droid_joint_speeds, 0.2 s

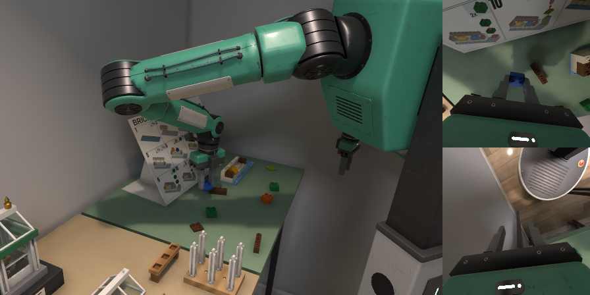R joints -5 22 -25 126 20 -111 5, 350 -196 83, -1 0 -100, -51 86 0, 50. L joints 52 65 -92 115 58 -65 -106, 411 332 60, -1 -1 -100, 28 -96 0, 31. Torso joints 791. Base. Camera -521 694 608, 85 -37 -38, -37 -93 7

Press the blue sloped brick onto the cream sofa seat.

[0.00, 0.00, 0.00, -0.01, 0.00, 0.00, 0.00, 0.55, 0.18, -0.50, 0.17, -0.18, 0.16, -0.39, 0.61, 0.81, 0.002, 0.000, 0.000, 0.00]
